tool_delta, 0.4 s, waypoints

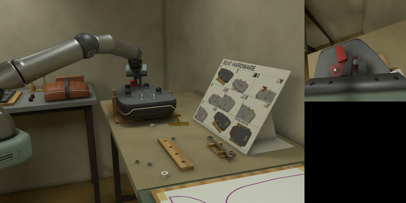R -90 296 1624, 2 75 66, 100 0 -3, 12. Base. Camera 418, -1 25 97, 100 4 0

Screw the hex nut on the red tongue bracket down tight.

R497499502461499545489 B500500500
